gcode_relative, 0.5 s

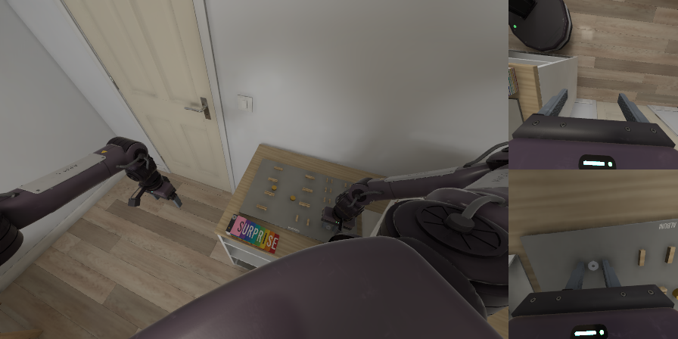R 217 -442 21, 0 0 -100, 73 68 0, 33. L 573 138 135, 0 0 -100, 71 70 0, 96. Base. Head -26 52. Camera 123 -35 754, 56 -27 -78, -44 -90 0

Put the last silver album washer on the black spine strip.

T1 G91 G1 X0.0 Y0.0 Z0.0 A0.1 B-0.1 C0.0 S16.2
